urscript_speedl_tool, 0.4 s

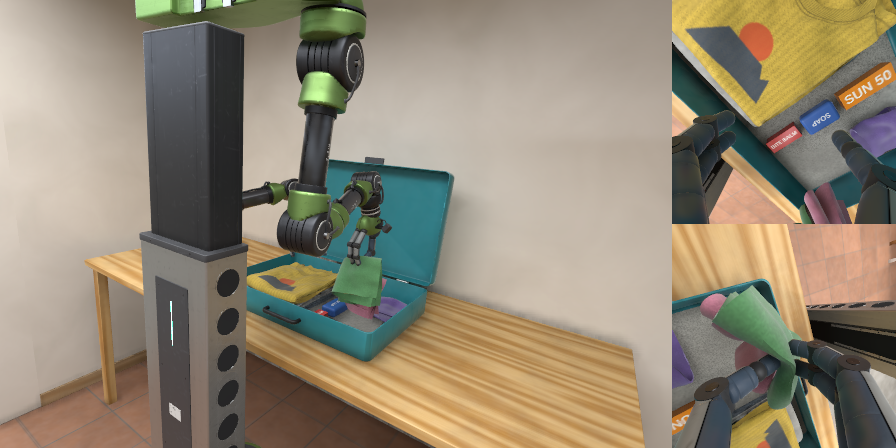R 91 366 1097, -24 90 -35, -67 -42 -61, 5, tips 0 -10 142, 12 12 145, -12 12 145. L -75 414 1318, 0 100 0, 97 0 23, 99, tips 0 59 146, 12 -57 146, -12 -57 146. Base. Camera 636, 1 23 97, 100 -6 0

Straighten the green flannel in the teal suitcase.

speedl(in_tool([0.003, 0.015, 0.002, 0.01, 0.00, 0.00]), a=5) # right
rq_move(255) # right
set_thumb([0.000, 0.000, 0.000]) # right
set_index([0.000, 0.000, 0.000]) # right
set_middle([0.000, 0.000, 0.000]) # right
speedl(in_tool([-0.010, -0.010, -0.006, 0.00, 0.00, 0.00]), a=5) # left
rq_move(53) # left
set_thumb([0.000, 0.000, 0.000]) # left
set_index([0.000, 0.000, 0.000]) # left
set_middle([0.000, 0.000, 0.000]) # left
set_base([-0.206, 0.000, 0.000])
